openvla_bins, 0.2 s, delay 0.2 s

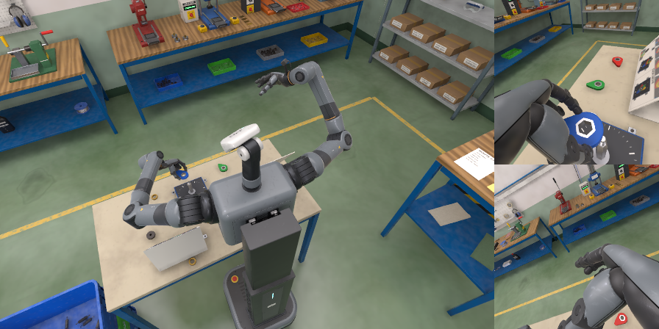R 61 -351 1287, -81 49 31, -6 -60 80, 96, tips 17 -13 122, 29 106 123, 6 107 125, -18 107 121. L -370 52 1579, 45 72 53, -31 68 -66, 30, tips 16 -15 124, 26 -78 125, 6 -45 64, -14 -43 56. Base. Camera 1415, -4 -63 -77

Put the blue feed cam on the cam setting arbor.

128 128 128 128 128 128 255 128 128 128 128 128 128 128 128 128 128 128 128 128 128 129 128 128 129 38 128 128 128 128 128 128 128 128 128 128 128 128 128 128 128
